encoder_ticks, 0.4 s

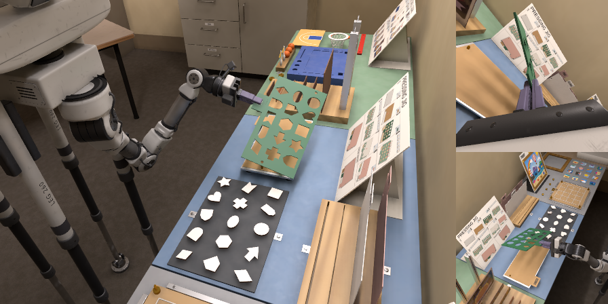R joints -114 31 50 126 105 74 -41, 585 364 200, 96 -1 -27, 25 -42 87, 4. Torso joints 644. Base. Camera 896 -564 786, -33 70 -63, 93 37 -8
755,2398,2617,3481,3240,2889,1576,4,644,0,0,2048

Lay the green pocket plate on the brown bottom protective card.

708,2282,2590,3348,3156,2881,1629,0,644,0,0,2048
